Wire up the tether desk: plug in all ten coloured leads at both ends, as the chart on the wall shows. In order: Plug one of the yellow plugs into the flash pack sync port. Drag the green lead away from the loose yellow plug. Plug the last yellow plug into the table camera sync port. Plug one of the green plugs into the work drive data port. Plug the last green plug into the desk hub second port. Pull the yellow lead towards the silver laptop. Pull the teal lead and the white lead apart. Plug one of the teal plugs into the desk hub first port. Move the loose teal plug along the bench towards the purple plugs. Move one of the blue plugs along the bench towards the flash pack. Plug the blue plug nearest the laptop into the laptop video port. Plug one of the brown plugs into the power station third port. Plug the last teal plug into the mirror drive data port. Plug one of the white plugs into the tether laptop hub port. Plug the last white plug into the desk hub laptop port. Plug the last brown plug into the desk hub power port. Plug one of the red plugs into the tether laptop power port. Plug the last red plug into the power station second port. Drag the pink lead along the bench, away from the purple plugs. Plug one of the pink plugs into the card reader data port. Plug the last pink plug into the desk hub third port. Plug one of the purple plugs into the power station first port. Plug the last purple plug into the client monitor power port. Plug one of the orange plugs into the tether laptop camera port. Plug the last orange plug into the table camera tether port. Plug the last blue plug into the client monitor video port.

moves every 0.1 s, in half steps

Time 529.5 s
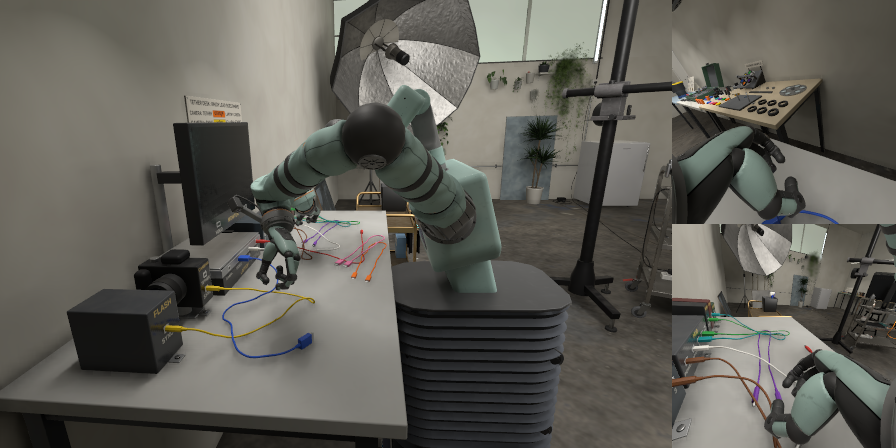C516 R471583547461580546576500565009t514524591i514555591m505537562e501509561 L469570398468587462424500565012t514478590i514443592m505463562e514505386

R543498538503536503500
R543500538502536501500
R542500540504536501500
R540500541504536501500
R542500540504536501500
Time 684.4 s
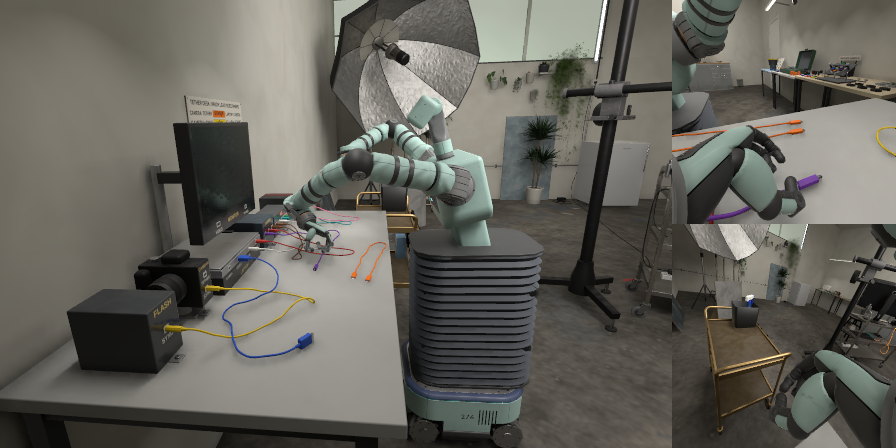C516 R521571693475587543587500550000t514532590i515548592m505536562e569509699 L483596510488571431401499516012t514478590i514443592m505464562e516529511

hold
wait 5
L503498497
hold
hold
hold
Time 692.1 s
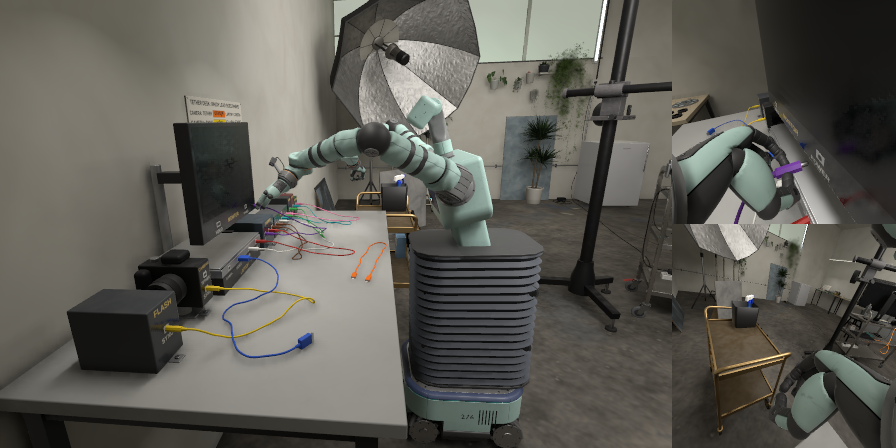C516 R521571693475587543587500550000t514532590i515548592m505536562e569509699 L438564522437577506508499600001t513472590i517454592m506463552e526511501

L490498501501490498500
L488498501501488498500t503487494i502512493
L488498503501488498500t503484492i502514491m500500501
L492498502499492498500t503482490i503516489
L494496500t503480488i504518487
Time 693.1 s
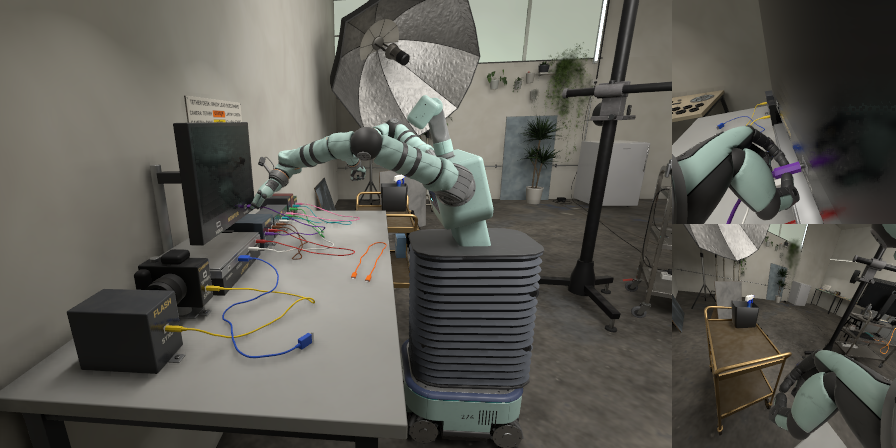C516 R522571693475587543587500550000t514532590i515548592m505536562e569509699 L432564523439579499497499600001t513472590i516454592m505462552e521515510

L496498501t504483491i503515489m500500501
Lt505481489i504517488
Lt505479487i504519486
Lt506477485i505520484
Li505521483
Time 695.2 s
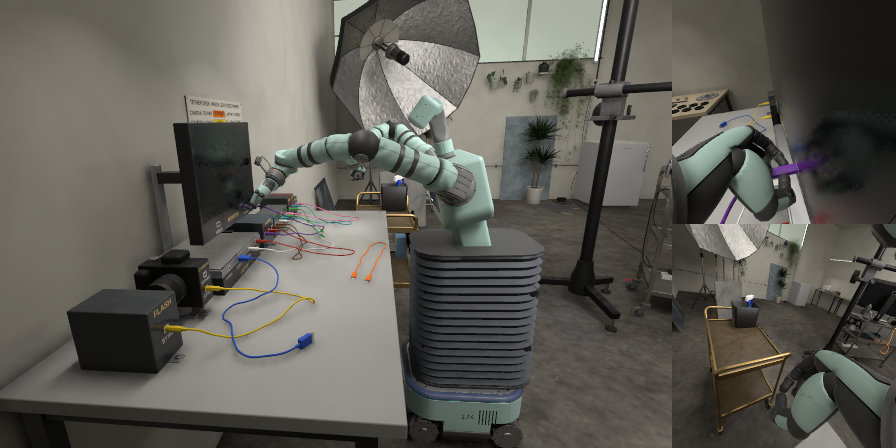C516 R522571693475587543587500550000t514532590i515548592m505536562e568509699 L430563523438579496492499600001t510471589i515453592m505462553e520517514

L502500501t501502500
L506498500t501502500i500499499
L510494499t501506501i499494499m500500501
L518484497t502505501i499492499m500502505
L528472497t503502501m500502506
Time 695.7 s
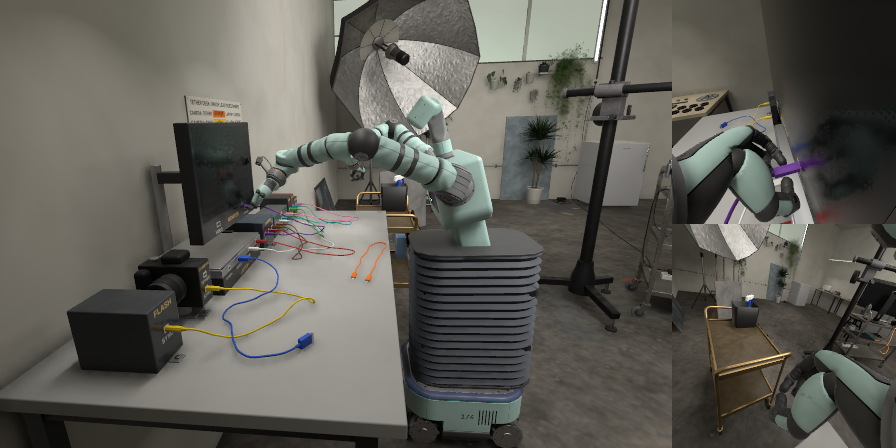C516 R521571693475587543587500550000t514532590i515548592m505536562e569509699 L431563524438579496493499600010t511477590i515447591m505462554e521515512

L552462492502496499500i500498500m500501506
L574458488500490500500t502499500m500500505
L583478484500480500500i500501501
L582502482500470500500t501500500
L578518483500466500500m500500501
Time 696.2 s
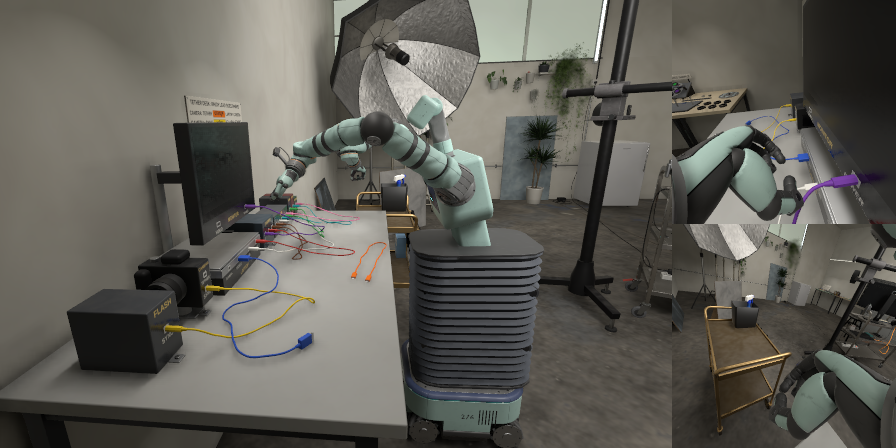C516 R522571693475587543587500550000t514532590i515548592m505536562e569509699 L450557520438578488479498598010t514477590i515445592m505463562e529504505

L574528482500464500500
L574530482498464499500e499504496
L576530482498464499500
L576530482500464500500
L574530482500464500500
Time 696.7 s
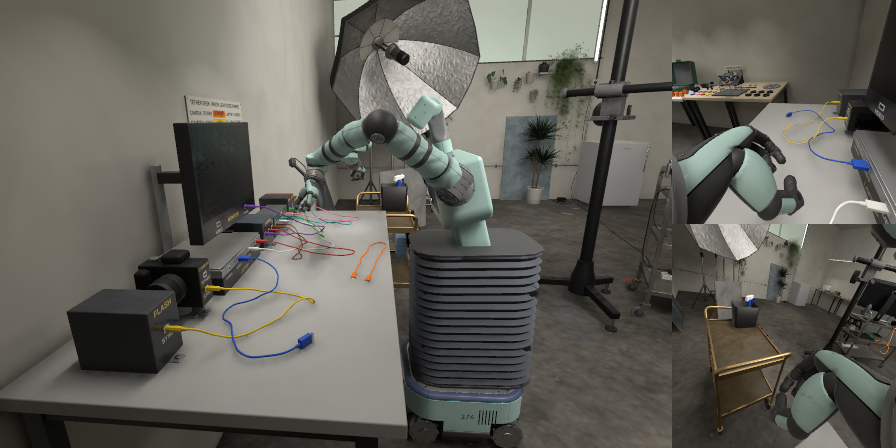C516 R521571693475587543587500550000t514532590i515548592m505536562e569509699 L471565515444577468449498586010t514477590i514445592m505464562e531503502

L574532482498466499500
L573532480498466499500
L573530480500464500500
L574532482500464500500
L575532480498464499500
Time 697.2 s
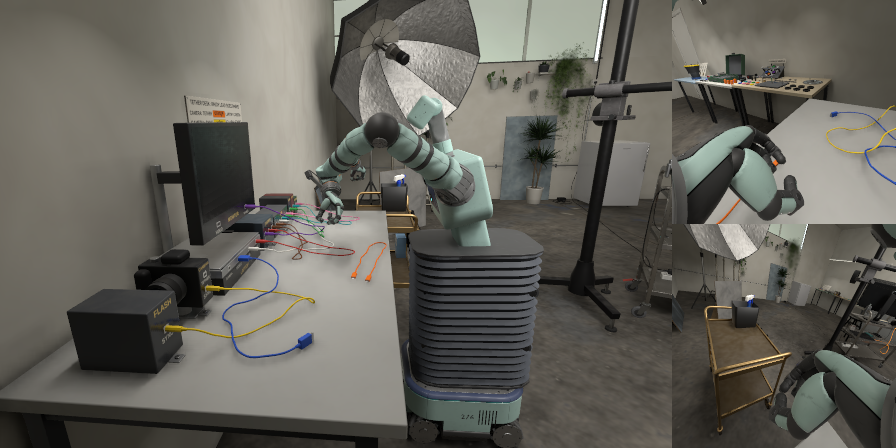C516 R521571693475587543587500550000t514532590i515548592m505536562e569509699 L491574509456576452424498565010t514477590i514445592m505464562e531506497

L573532480498464499500
L571532481500464500500
L568536477499466498500
L561546471498466499500
L547554467498468499500
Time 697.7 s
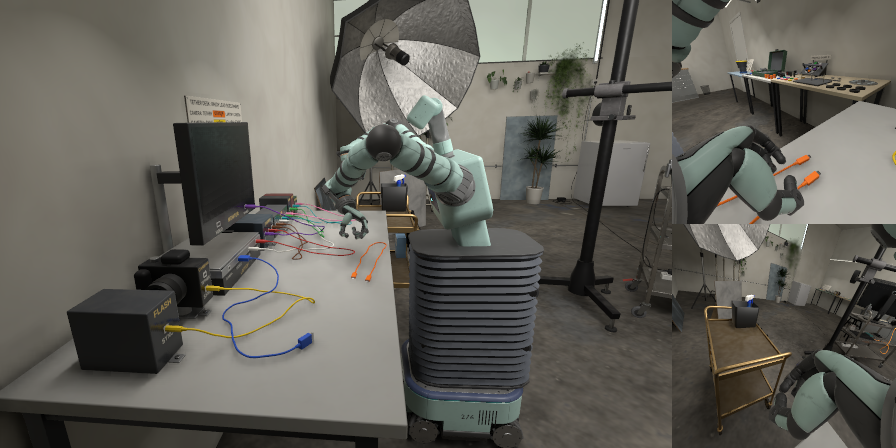C516 R521571693475587543587500550000t514532590i515548592m505536562e569509699 L510585503474575439407499538010t514477590i514445592m505464562e531514488

L525550469500478500500
L506538478500490500500
L498522486
L498510492
L501504498
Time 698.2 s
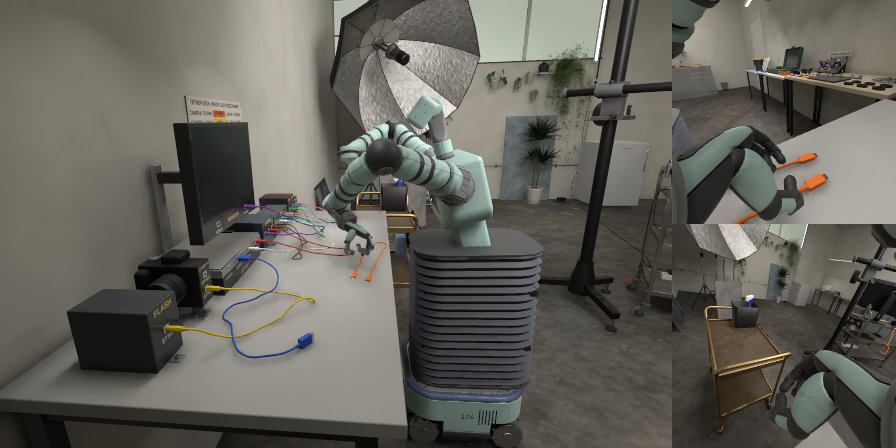C516 R521571693475587543587500550000t514532590i515548592m505536562e569509699 L512594497481574436404500528010t514477590i514445592m505464562e530522484

hold
L502498499
hold
hold
L499506488500494500500t500502500i500498499
L496516478500488500500
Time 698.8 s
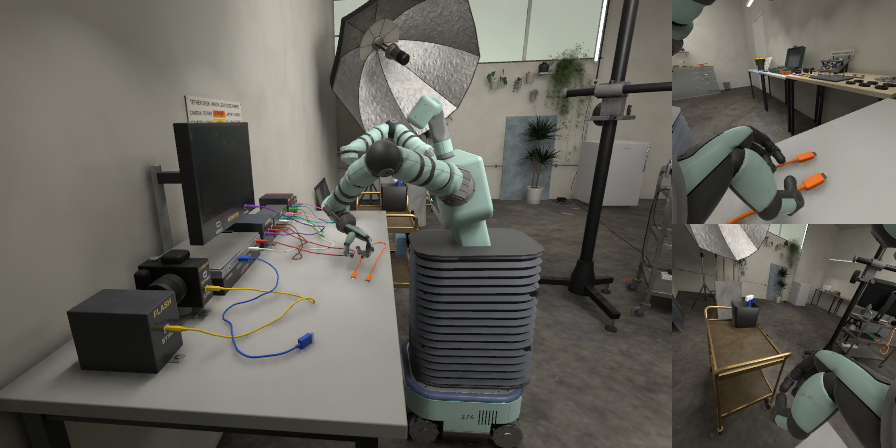C516 R521571693475587543587500550000t514532590i515548592m505536562e568509699 L512596495483574435403500525011t514478590i514444591m505464562e530523484

L494524471500490500500i500498500
L493528465500494500500
L493524467
L495518474
L499518488501500502500
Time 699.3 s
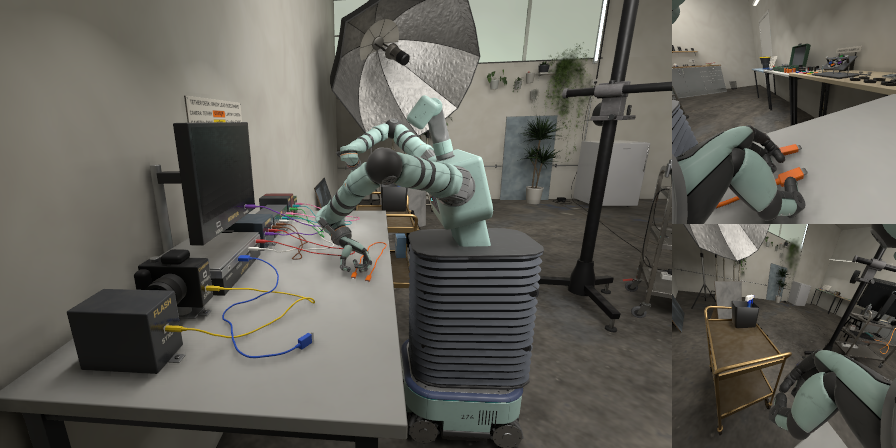C516 R521571693475587543587500550000t514532590i515548592m505536562e569509699 L510604487486574435402500521013t514479590i514443592m505464562e530527481

L501518498
L502512501
L502504501
L502500499
hold
hold
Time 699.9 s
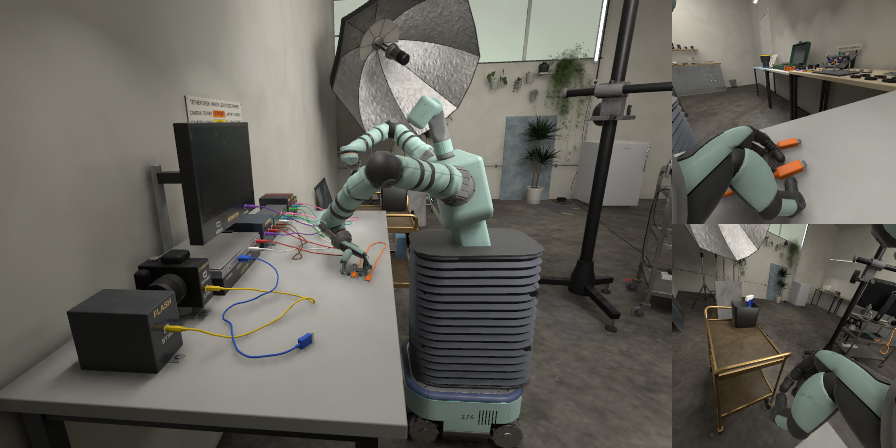C516 R521571693475587543587500550000t514532590i515548592m505536562e568509699 L510606487486574435402499521013t514479590i515443591m505464562e530529481

Lt500497500i500502500
Lt500495500i500505500
hold
Li500504500
Li501504500
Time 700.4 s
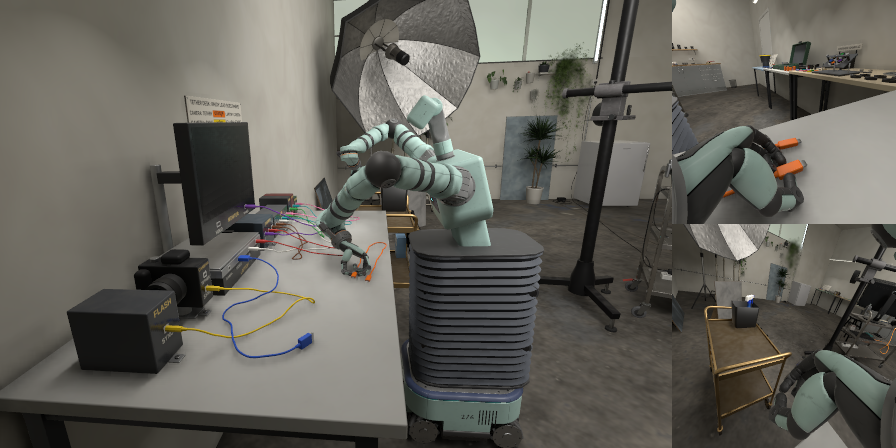C516 R521571693475587543587500550000t514532590i515548592m505536562e568509699 L510606487486575435402499521006t515474590i515448591m505464562e530529481

Lt500499500i501504500
Lt500498500i501504500
Lt499501500i499500500
Lt500492497i501508496m500500499
Lt502483491i503516490m500500497
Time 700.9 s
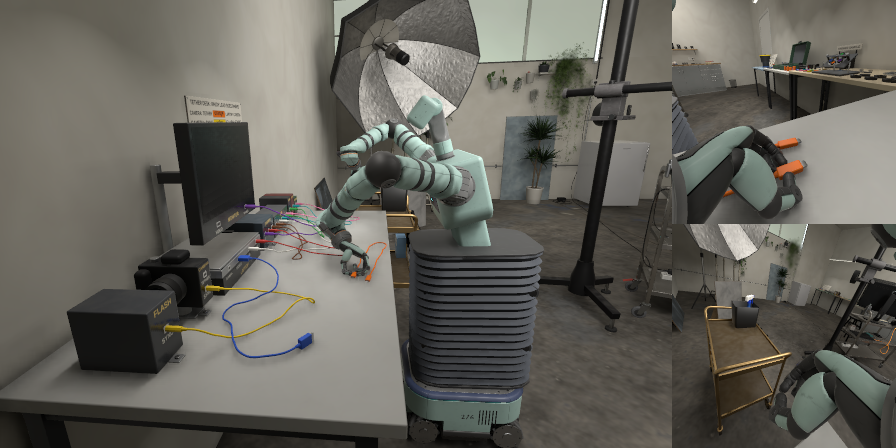C516 R521571693475587543587500550000t514532590i515548592m505536562e568509699 L510606487486575435402499521003t515473590i515451591m506464561e530529481

Lt503477486i505521485
Lt503477485i505521484m500500497
Lm500500497
hold
Lt503477484m500500497
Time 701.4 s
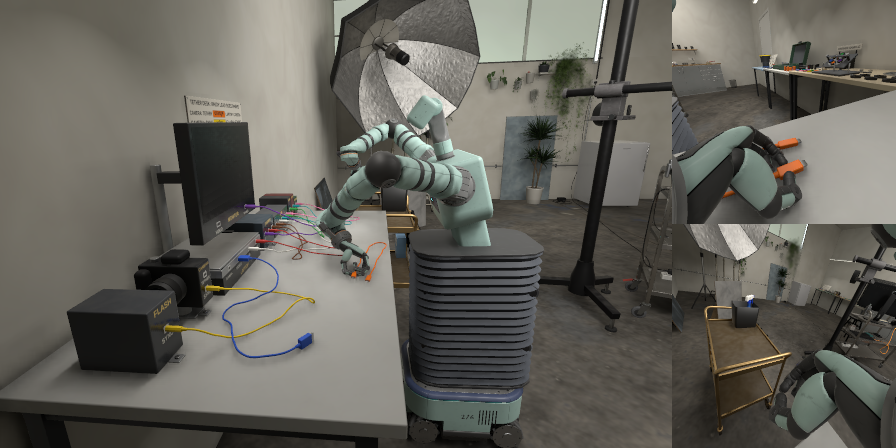C516 R521571693475587543587500550000t514532590i515548592m505536562e568509699 L510606487486575435402500521002t515472591i515451592m506463557e530529481

L502496499
L502486499
L502470499500502500500t502479486i505521485m500500498
L504448499500512500500t501482489i504517488m500500498
L504430501500522500500t500486492i503514491m500500498
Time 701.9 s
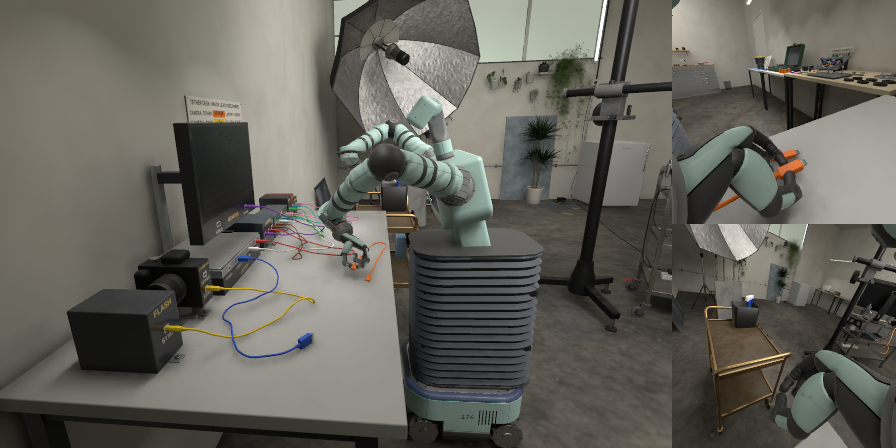C516 R521571693475587543587500550000t514532590i515548592m505536562e568509699 L510598487481575436404499527002t516472591i515451592m506463554e532524480

L500434506500528500500t500488493i503512493m500499498
L493448512500532500500t501485491i503514491
L483460521498534499500t501486492m500499499
L477468529498534499500t500489494i502511493
L474478534500534500500
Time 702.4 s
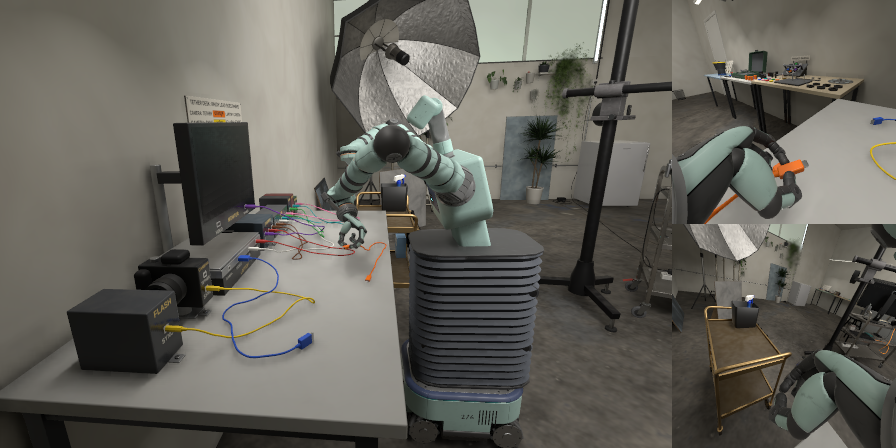C516 R521571693475587543587500550000t514532590i515548592m505536562e568509699 L505586493463575445417500556002t515472590i519452592m506462552e535513483

L474486534500532500500e487494520
L473490536500534500500t502489494
L471494537500534500500
L470496535500534500500
L472496534502534499500
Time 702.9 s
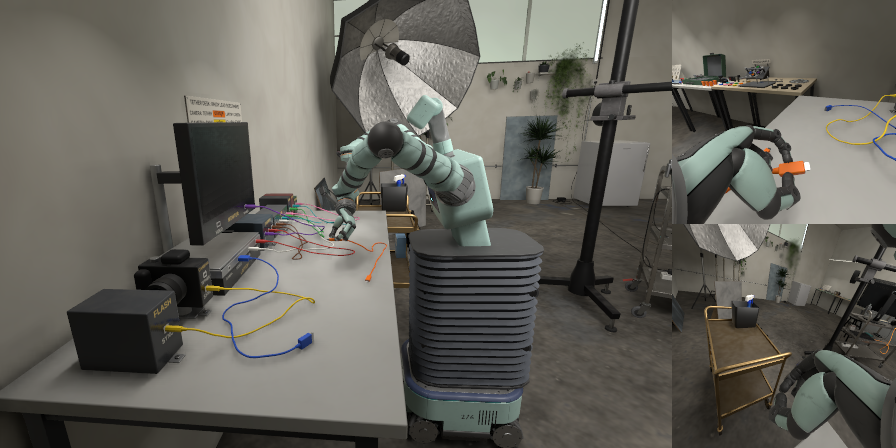C516 R521571693475587543587500550000t514532590i515548592m505536562e568509699 L496585504448575460440500580002t513472590i523453592m506462552e532511489

L473496536502534501500
L473496536501534502500t504489494i495511493m500500501
L470494535500534500500t505488494
L470494535500534500500t505486492i497513491
L470496535500534500500t504487493i499512492
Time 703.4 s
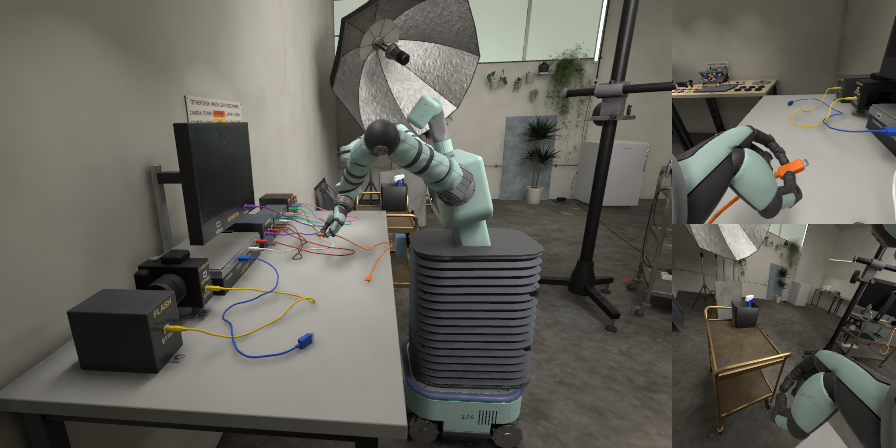C516 R521571693475587543587500550000t514532590i515548592m505536562e568509699 L487585515438575479468501595003t516472591i516452592m506462553e530510494

L470496535502534499500t503485492i501514491
L470496535502536501500t503482490i503516490
L472496534501536502500t503480488i503517488
L471496533500534500500t503478486i505519486
L470494533500532500500t503476484i505521484
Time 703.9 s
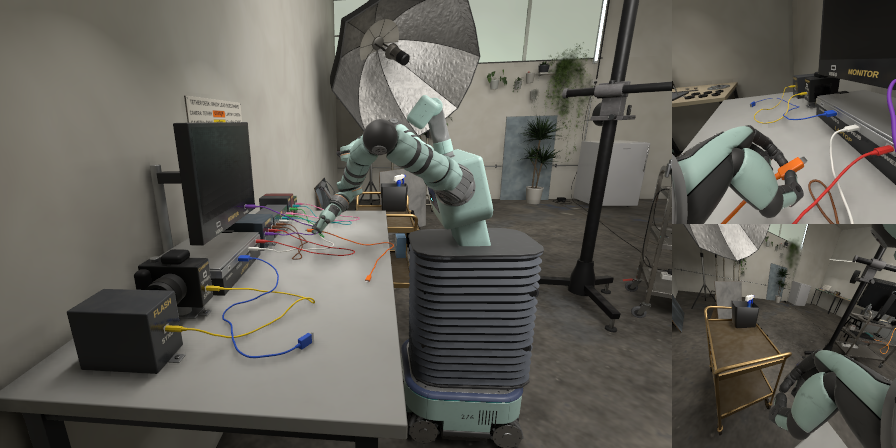C516 R521571693475587543587500550000t514532590i515548592m505536562e568509699 L478584526435576500501500600003t517472591i515452592m506462553e529510495

L474496528500526500500
L481496522502518499500
L490496511502510501500t502478485i505520485
Lt502482488i504516488m500500499
Lt501486492i503513492m500499498
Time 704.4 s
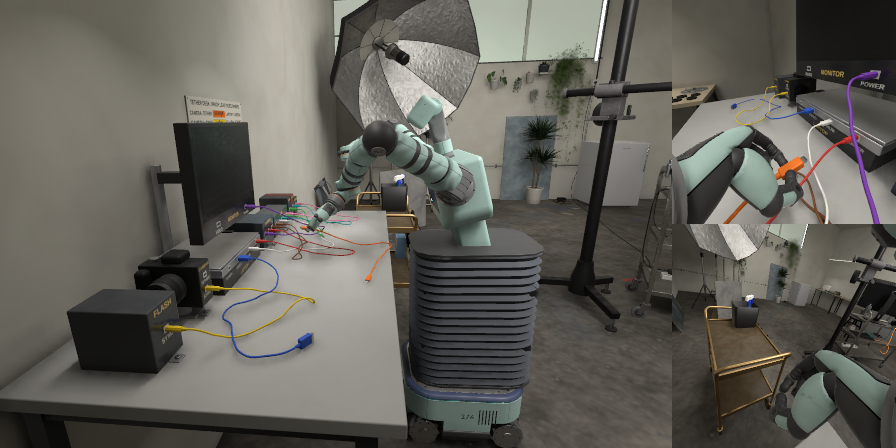C516 R521571693475587543587500550000t514532590i515548592m505536562e568509699 L474584530435575508513500599002t517472591i515452592m506462552e529510495

Lt500489494i502510494m500500499
hold
B500506500
B501518500
L502498493 B502530500
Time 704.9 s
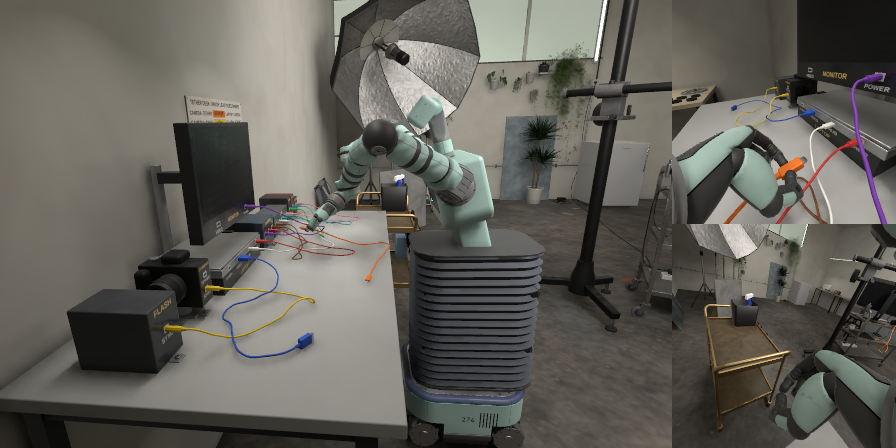C516 R521571689475587542587501550000t514532590i515548592m505536562e568509695 L473583526435575508513501599003t517472591i515452592m506462552e529511491

B502541500
B503550500
B503557500
B503560500
B503561500
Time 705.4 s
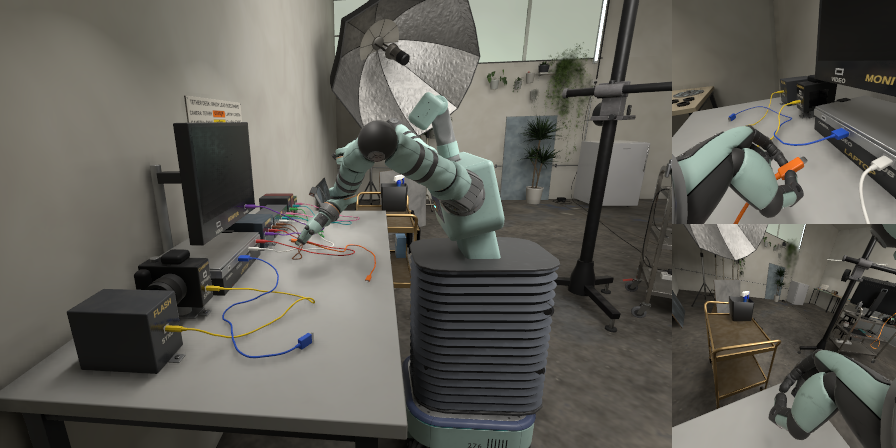C516 R516571658475587543587500550000t514532590i515548592m505536562e564509667 L469584495435575508513500599003t517472591i515452592m506462552e524510463

B503559500
B503555500
B503549500
B503539500
B502528500
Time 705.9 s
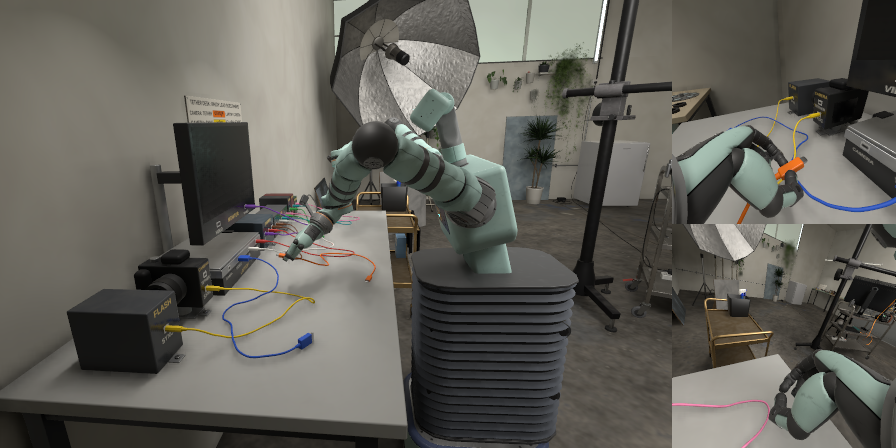C516 R512570630475587543587500550000t514532590i515548592m505536562e559509639 L465584468435575509513499599003t517472591i515452592m506462552e520510435

B501516500
hold
hold
hold
hold
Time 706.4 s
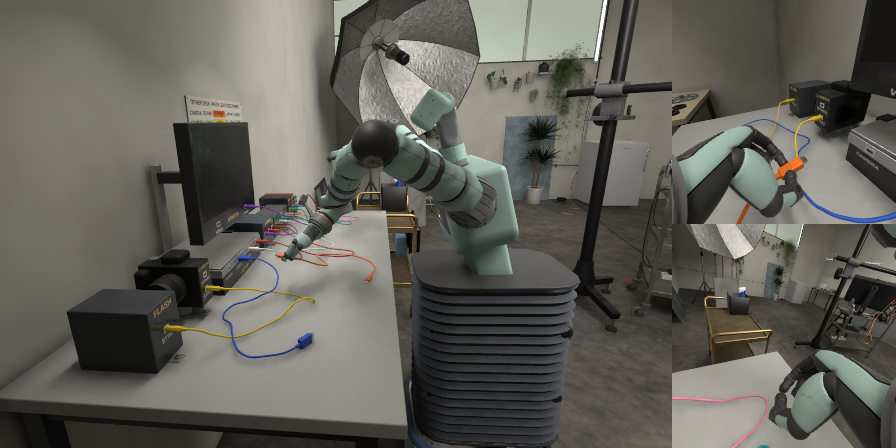C516 R512571630475587543587500550000t514532590i515548592m505536562e559509635 L464584467435575508513500599003t517472591i515452592m506462552e519510431

hold
hold
hold
hold
L486502502t499489494i502511494m500500501
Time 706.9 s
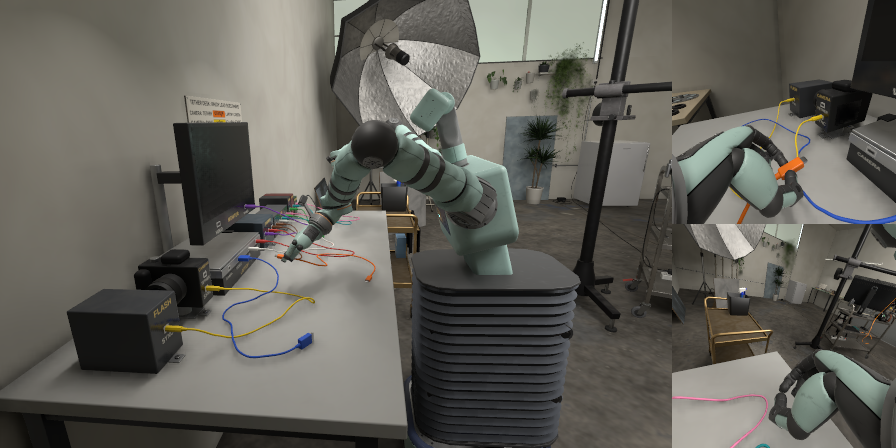C516 R512571629475587543587500550000t514532590i515548592m505536562e559509635 L464584467435575508513500599003t517472591i515452592m506462552e519510431

L466508503
L445514504t499488493i502512493
L430518509t500485491i503514490
L424520510t501483490i503516489
L428518509498502501500t502481488i502518486
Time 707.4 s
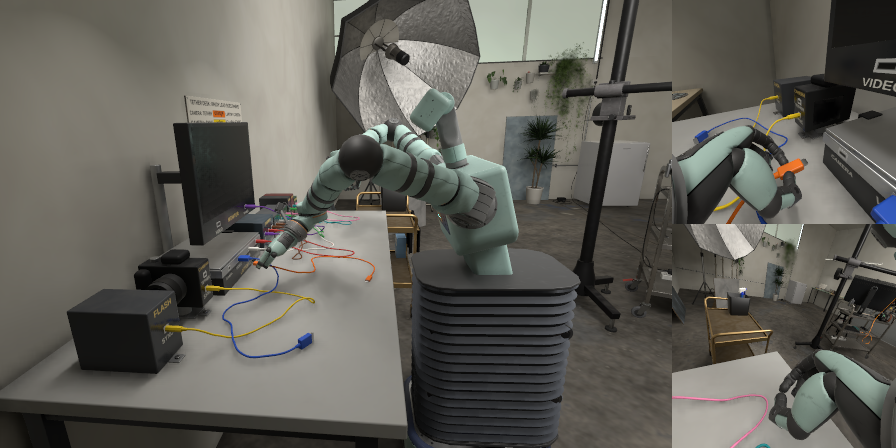C516 R512571629475587543587500550000t514532590i515548592m505536562e559509635 L446590469435576508512500599003t515472591i515451592m506462553e513517437

L443512505t503479486i504520484
L462508504t503477484i505521483
L480504501
L490500501
Lt502480487i504519486
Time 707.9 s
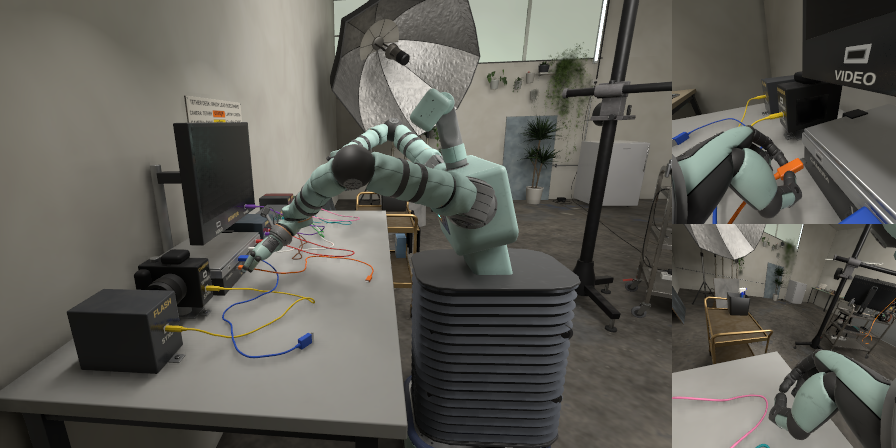C516 R512571629475587543587500550000t514532590i515548592m505536562e559509635 L438592470435576508513501599002t516472591i515451592m506462553e510522442

Lt501484490i503515489m500500499
L501496498t500489493i502512492
Lt501489494i502511493
hold
L502498499
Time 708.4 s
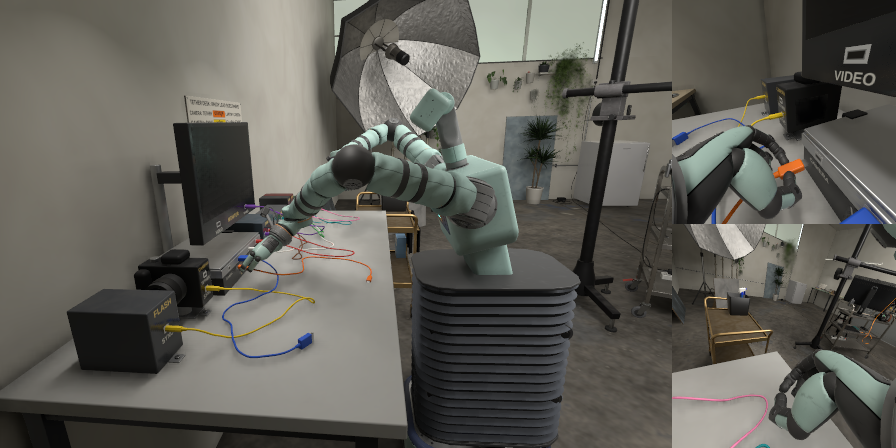C516 R512571629475587543587500550000t514532590i515548592m505536562e559509635 L437592470435576508513501599003t515472591i517452592m506462552e510522442

hold
hold
L502496499
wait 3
L498496499501496496500
L494496500500494492500
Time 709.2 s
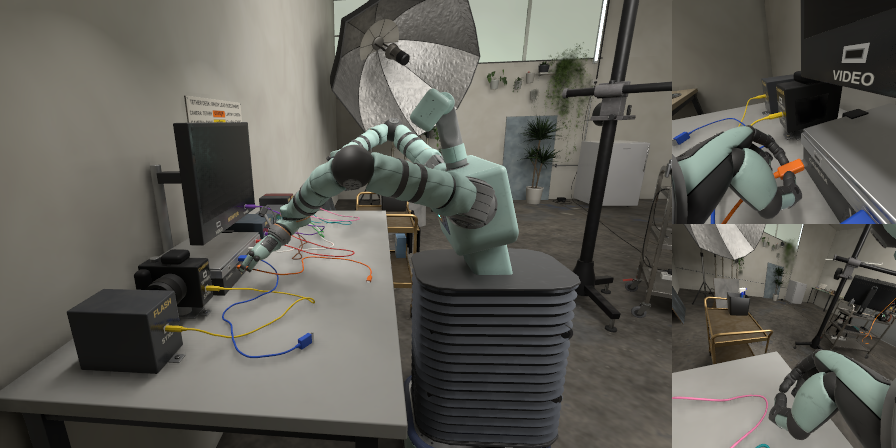C516 R512571629475587543587500550000t514532590i515548592m505536562e559509635 L437592470437577507511500599003t515472591i517452592m506462552e509522442

L492498500501492487500
L492498500500490485500
L492496500499490488500
L492496500499492490500
L494496500
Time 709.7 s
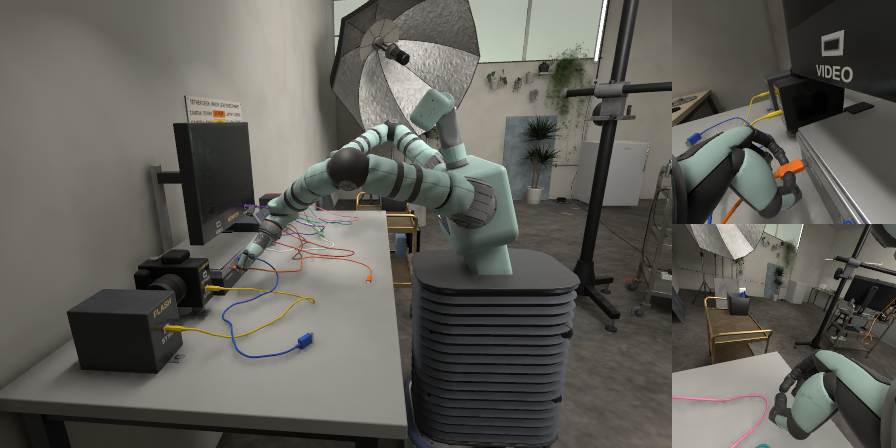C516 R512571629475587543587500550000t514532590i515548592m505536562e559509635 L434592471446584502503500600003t515472591i517452592m506462552e507524448

L496496499t502489494m500500501
L496496499502498499500
L494496500
L490496501502496501500t502487493i501512492
L488496501502494501500t503485492i502514490
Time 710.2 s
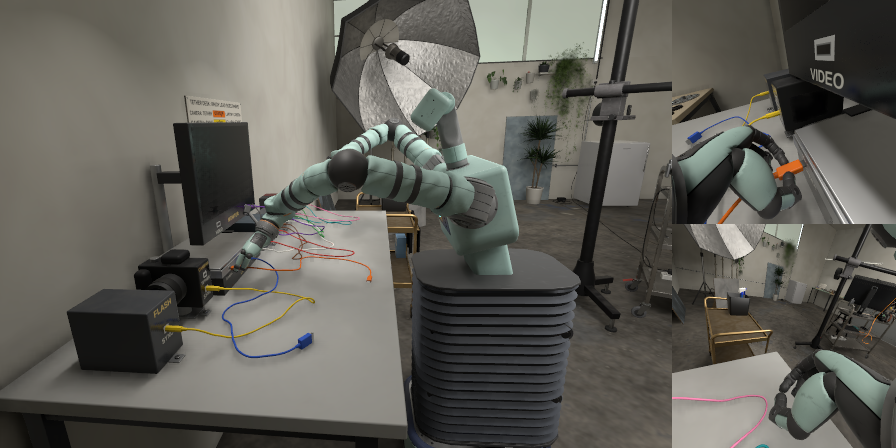C516 R512571629475587543587500550000t514532590i515548592m505536562e559509635 L432592471446584502500498600003t514472590i516451592m506462553e507525449

L490498501t503483491i502516489
Lt504480488i504518487
Lt505478487i505520486
Lt505476484i505521483
hold
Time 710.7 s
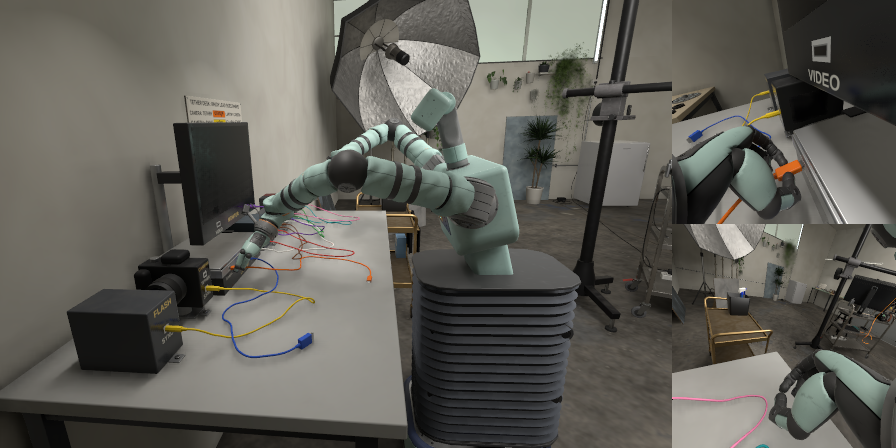C516 R512571629475587543587500550000t514532590i515548592m505536562e559509635 L432592471446584501499498600003t514472590i515451592m506462553e506526450

L495500495496508501500
L493500496494514502500
L491500496
L489498497500500500500
L485498498
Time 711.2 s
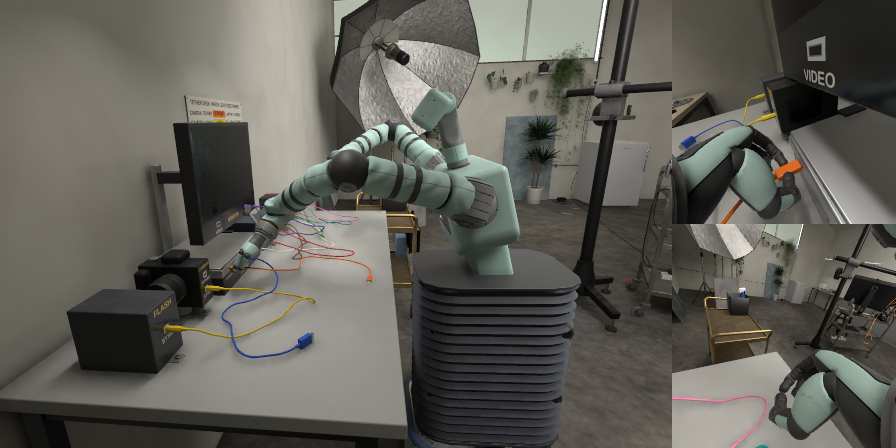C516 R512571629475587543587500550000t514532590i515548592m505536562e559509635 L431592471445584502505501600003t514472591i515451592m506462553e507526449

L485498500
hold
Lt504477484
L492498500500498500500
hold
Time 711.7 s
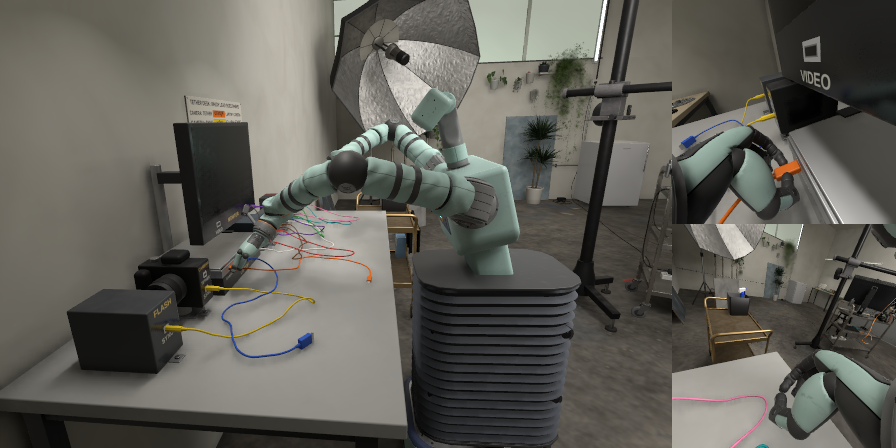C516 R512571629475587543587500550000t514532590i515548592m505536562e559509635 L430592471446584502504500600003t513472590i515451592m506462553e506526450

hold
L496498499t504482489i504518488
L498498499t501493497i501507497
L499498498t500501500i500499500
L502498499t500502500
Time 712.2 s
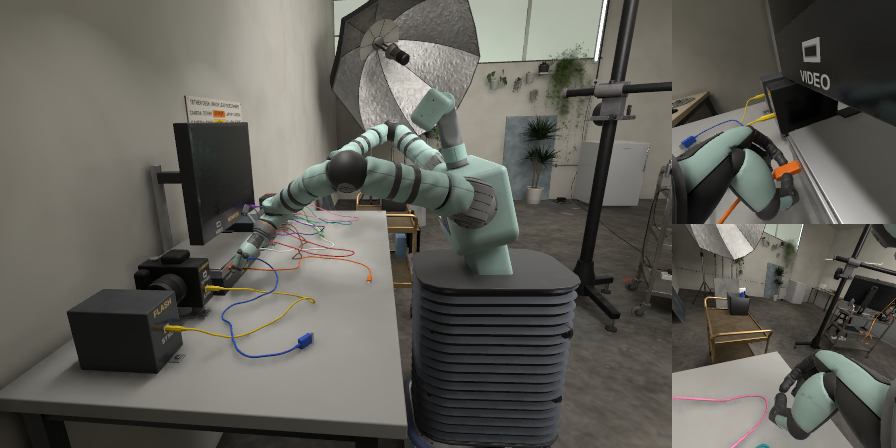C516 R512571629475587543587500550000t514532590i515548592m505536562e559509635 L430592471446584502504501600004t512472590i515450592m506462553e506526450

L504498499t500503500i500498500
L508494498t500503500i499498500
L516484498t500505500i499494500m500500501
L528472497t501503500m500501505
L553458498500494500500t502501500i500497499
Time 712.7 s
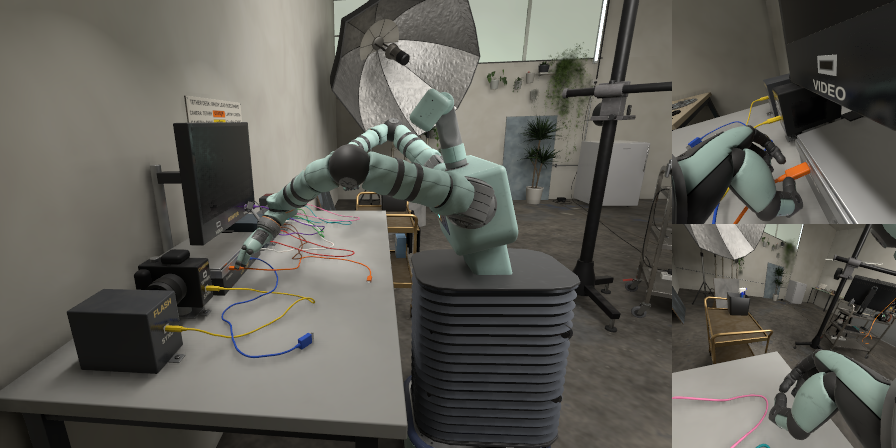C516 R512571629475587543587500550000t514532590i515548592m505536562e559509635 L435588471445584501503501600011t513477590i514444592m506463555e508522448

L575450501500488500500m500500505
L579462510501478502500m500500505
L577480518501468502500
L575492523501464502500m500501503
L573498526499464502500
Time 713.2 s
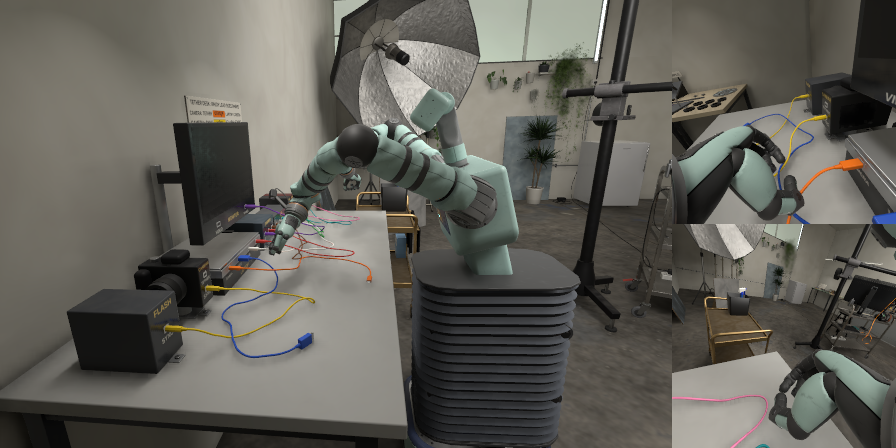C516 R512571629475587543587500550000t514532590i515548592m505536562e559509635 L456582474444582488478499598010t514477590i515444591m506464562e512512449

L573500526499464502500
L573500526499464502500
L573500526499464502500
L573502526499464502500
L571502524498464501500
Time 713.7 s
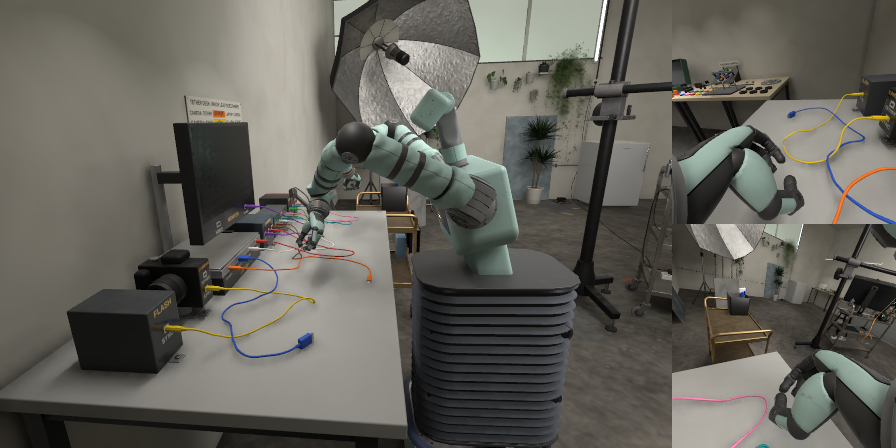C516 R512571629475587543587500550000t514532590i515548592m505536562e559509635 L476582481448580469448499585010t514477590i515444591m506464562e512511458

L571502524498462501500
L573502526499462502500
L573502526499464502500
L571502524498464501500e487528512
L571504524498464501500
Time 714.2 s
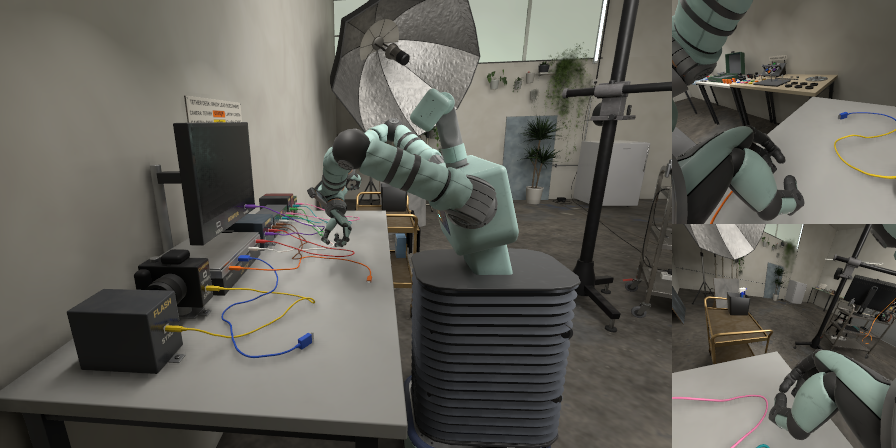C516 R512571629475587543587500550000t514532590i515548592m505536562e559509635 L496583488460578452422499563010t514477590i515444591m506464562e509515463

L571504524496464501500e488526516
L573502524496464501500e491522513
L572502522498464501500e488530503
L570506521498464501500e486540502
L568522513498464501500e482554488
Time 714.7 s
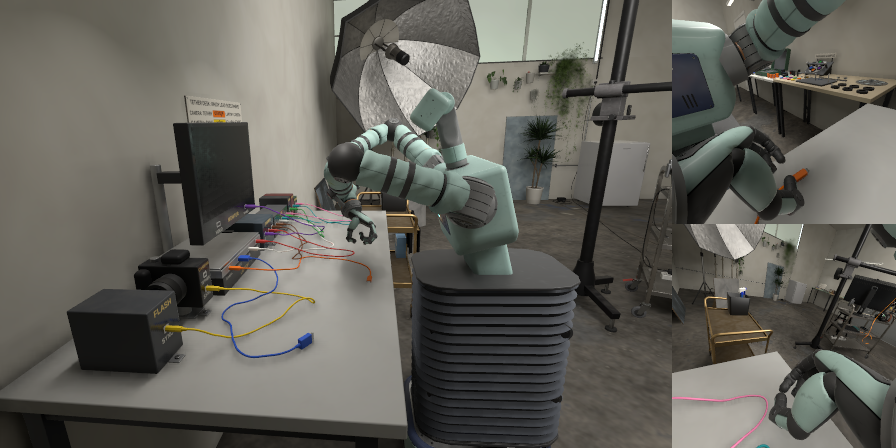C516 R512571629475587543587500550000t514532590i515548592m505536562e559509635 L516585494477575439406499534010t514477590i515444591m506464562e506523465

L561536502498466499500
L534540489498476499500
L511536480500486500500
L502524483
L501512489
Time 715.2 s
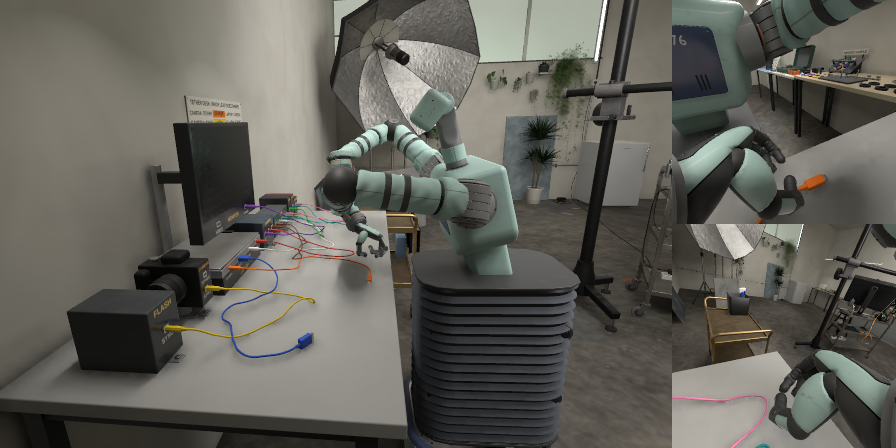C516 R512571629475587543587500550000t514532590i515548592m505536562e559509635 L522594491487575435402499519010t514477590i515444591m506464562e503535460

L503504495
L501502498
hold
hold
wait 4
L501498496
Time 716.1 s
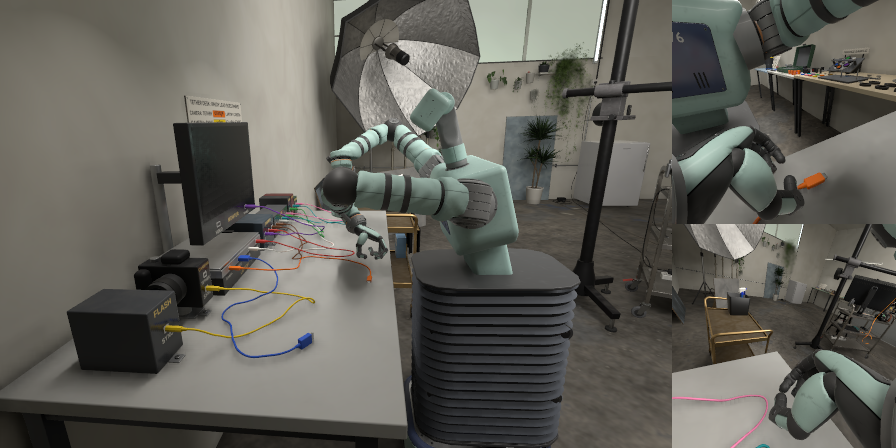C516 R512571629475587543587500550000t514532590i515548592m505536562e559509635 L522595490487575435402499519010t514477590i515444591m506464562e503536459

hold
hold
hold
L501506489498498501500t500502500i500499500
L500516477
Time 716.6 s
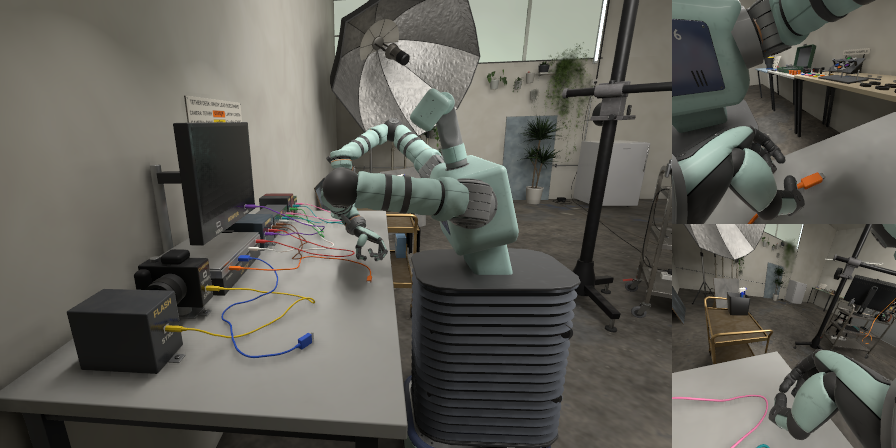C516 R512571630475587543587500550000t514532590i515548592m505536562e559509635 L521596489487574434402499519011t514478590i515444591m506464562e503536458

L499524467499498498500
L498526463
L497524468
L499520473
L502518485
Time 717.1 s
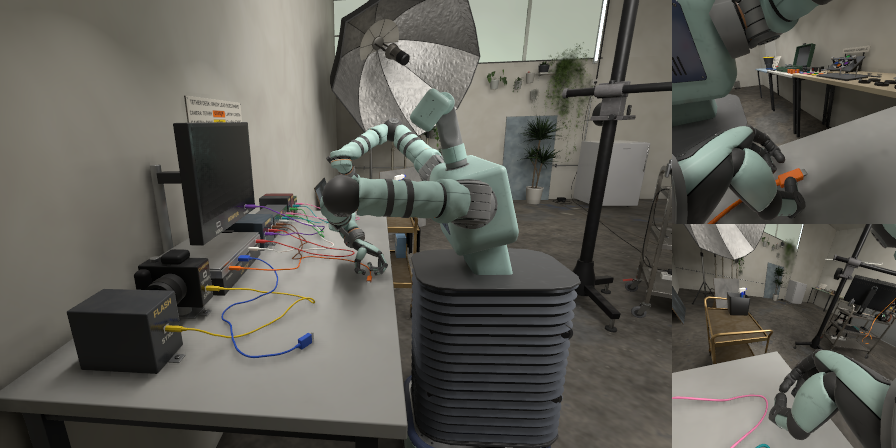C516 R512571629475587543587500550000t514532590i515548592m505536562e559509635 L520603481488574434402500518012t514479590i515443591m506464562e503540452

L503518495
L502514499
L502506499
hold
L501498498
